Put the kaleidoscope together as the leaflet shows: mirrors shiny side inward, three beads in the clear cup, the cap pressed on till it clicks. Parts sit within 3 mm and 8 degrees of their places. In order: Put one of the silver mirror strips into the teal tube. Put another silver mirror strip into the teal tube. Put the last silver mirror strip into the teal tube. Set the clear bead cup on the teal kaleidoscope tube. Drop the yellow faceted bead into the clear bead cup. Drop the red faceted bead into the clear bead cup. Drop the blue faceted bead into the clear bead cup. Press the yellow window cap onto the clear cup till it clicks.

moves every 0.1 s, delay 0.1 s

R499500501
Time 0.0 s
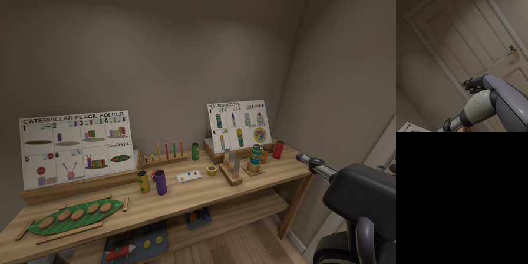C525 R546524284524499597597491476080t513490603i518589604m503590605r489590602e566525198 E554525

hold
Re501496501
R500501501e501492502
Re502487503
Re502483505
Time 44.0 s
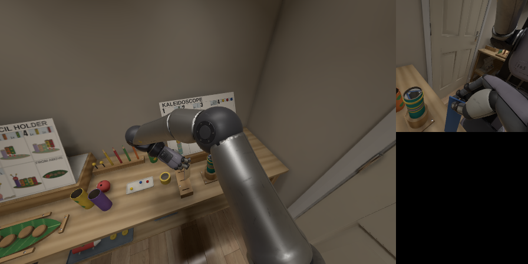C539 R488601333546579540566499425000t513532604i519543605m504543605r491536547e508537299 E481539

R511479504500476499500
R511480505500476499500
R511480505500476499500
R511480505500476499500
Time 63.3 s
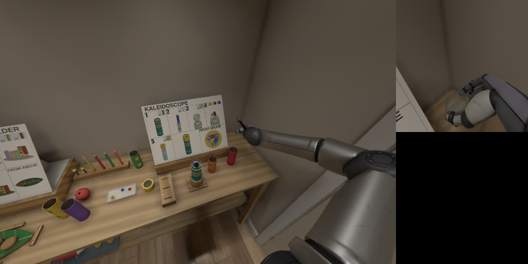C539 R553609389457563565584500555024t513513604i512563605m505538553r491535547e587556287 E481539

R445497453500504500500
R444498453500505500500
R444499453500505500500
R443499453500504500500
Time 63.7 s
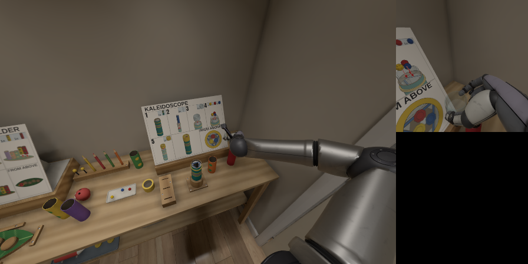C539 R536608374461564567586500550024t513513604i512563605m505538553r491535547e585552289 E481539

R444499453500504500500
R444499453500504500500
R445499454500504500500
R447500456500504500500
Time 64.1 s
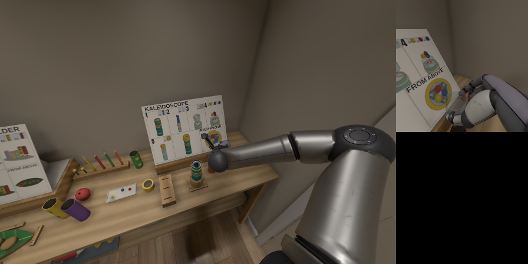C539 R517608359465564569589500546024t513513604i512563605m505538553r491535547e572545296 E481539

R453501460500503500500
R461504467500503500500
R473508477
R484512486
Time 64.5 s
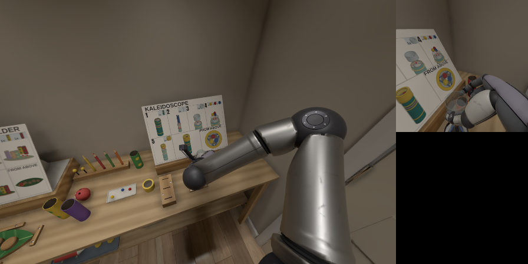C539 R502608346468564570591500542024t513513604i512563605m505538553r491535547e554540304 E481539

R493510494
hold
hold
hold
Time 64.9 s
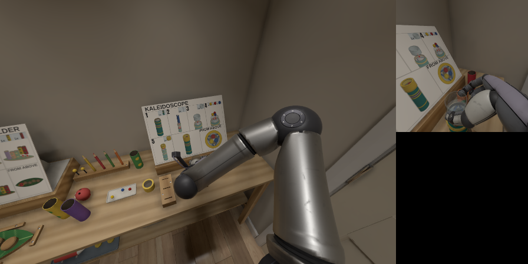C539 R498611342469564570591500541024t513513604i512563605m505538553r491535547e548541306 E481539

hold
R499501499
R499503498500500501500
R499505498
R499506498
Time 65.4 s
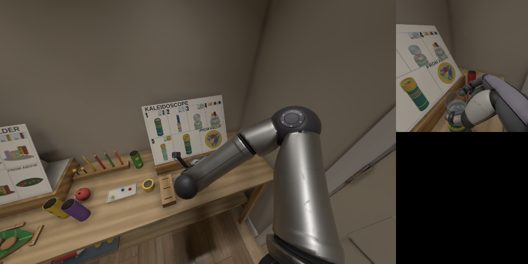C539 R498612342468564570591500541024t513513604i512563605m505538553r491535547e548541307 E481539

R499506498
R499506499
R499506499
R499507499
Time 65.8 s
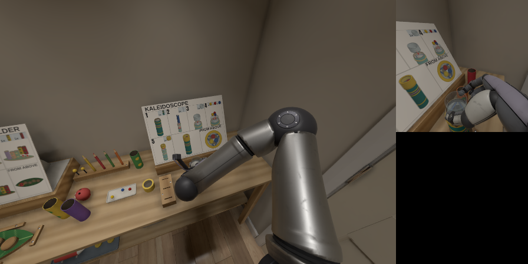C539 R498614342468563570591501541024t513513604i512563605m505538553r491535547e547543307 E481539

R499506499e501506504
Rt500512498r500501500
hold
hold
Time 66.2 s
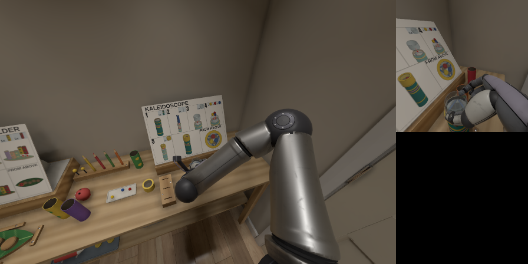C539 R498616342468563570591501541024t513513604i513563605m505538553r491536547e547544308 E481539

Rt500509499i501491499
Rt500503500i500497500
Rt500499500i500501500
Rt500498500i500502500
Rt500497500i500503500
Rt500496500i500504500
Rt500494500i500507500m500499504r500499504
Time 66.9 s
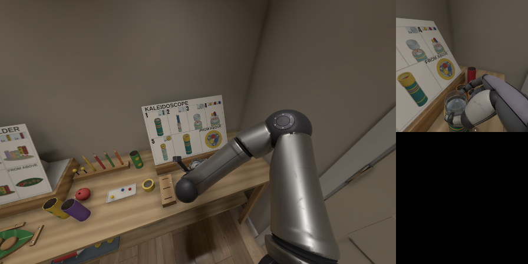C539 R498616342468563570591501541028t513511604i513566606m505538553r491536547e547545309 E481539

Rm500500505r500497505
Rm500500505r500498506
Rt500499500m500500505r500499504
R499498499m500500504r500500503
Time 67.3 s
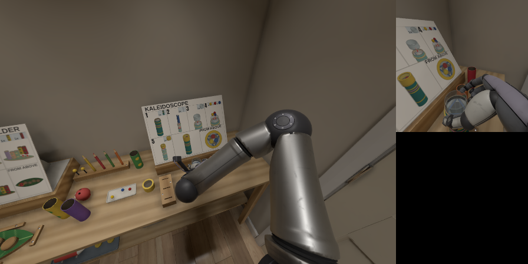C539 R498616342468563570591501541036t513506604i513573606m505537557r491534552e547545309 E481539

R499490499m500499503r500500502
R499481499m500500502
R500471499
R500467499m500500501
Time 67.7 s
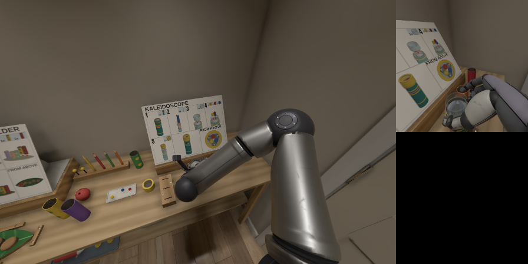C539 R498614342468563570591501541037t513505604i513573606m505537562r491534555e548543308 E481539

R500470499
R499476499
R499486500
hold
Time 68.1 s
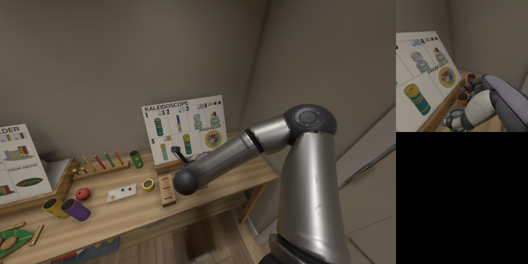C539 R498604342468563570591501541037t513505604i513573606m505537563r491534555e552539304 E481539

R499497500
hold
R499499499
hold
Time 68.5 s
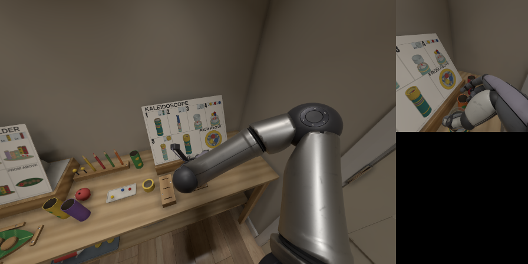C539 R498603342468563570591501541037t513505604i513573606m505537563r491534555e552538303 E481539

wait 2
R499500499
R499501500
hold
R499500500
hold
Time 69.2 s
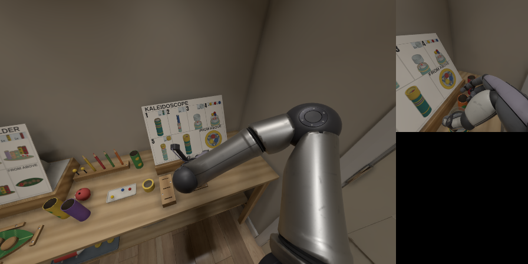C539 R498603342468563570591501541037t513505604i513573606m505537563r491534555e552538303 E481539

hold
B500504500
B499514500
B499528500
B498542500
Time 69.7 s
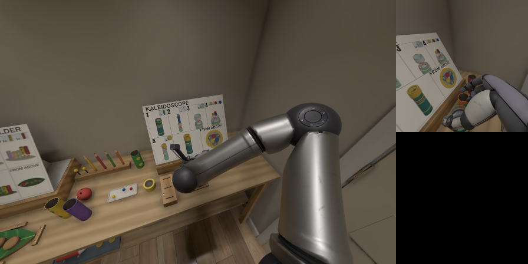C539 R497603342467563570591501541037t513505604i513573606m505537563r491534555e552538303 E481539

B498553500
B498560500
B498562500
B497560501
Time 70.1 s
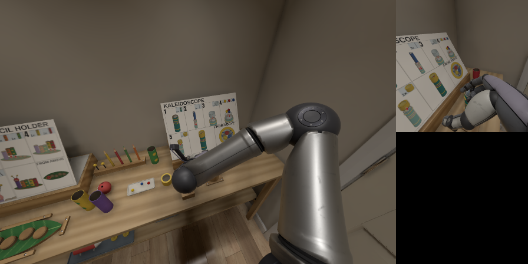C539 R497603342468563570591501541037t513505604i513573606m505537563r491534555e555538304 E481539

B497554501
B498544500
B499530500
B500515500
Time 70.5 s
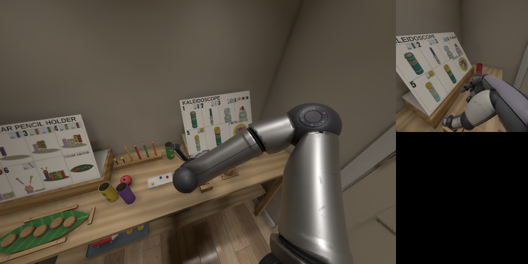C539 R498603342468563570591500541037t513505604i513573606m505537563r491534555e555538304 E481539

hold
hold
hold
hold
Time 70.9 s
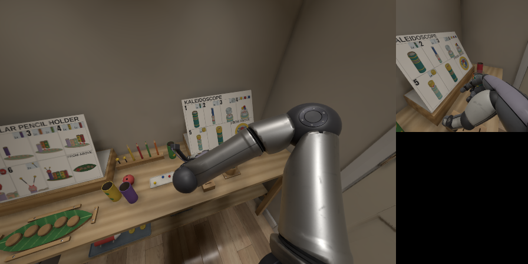C539 R498603342468563570591501541037t513505604i513573606m505537563r491534555e552538303 E481539

hold
hold
hold
R492507499500497500500t500506500i500496500
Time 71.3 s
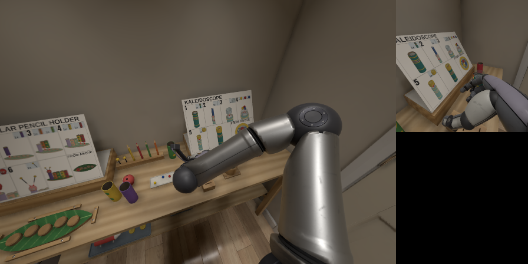C539 R498603342468563570591501541037t513505604i513573606m505537563r491534555e552538303 E481539

R483515498499493499500t500512500i500489500
R471528496498488498500i500489500
R462537496498485497500t500511500i500489500
R455544495498482497500t500508500
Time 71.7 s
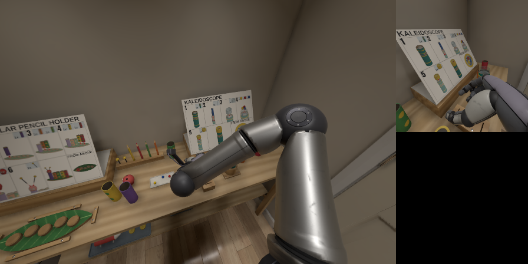C539 R492609342463565567587500549021t513516605i513563606m505537563r491534555e548539305 E481539

R452547495497480498500t500502500i500495500
R451549494497480498500t500501500
R451549494497480498500t500503499i500493498m500500499
R452549494497480497500t500502500i500499500m500500499
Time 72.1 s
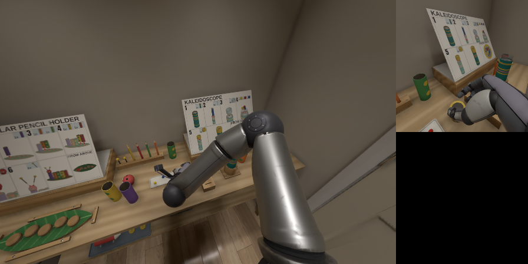C539 R476625340452568555575499566013t513520605i513557606m505537563r491534555e535546311 E481539

R453547495497480497500m500500501
R457542495498481498500m500500501
R463536496498484498500i500501500
R472527496498488499500
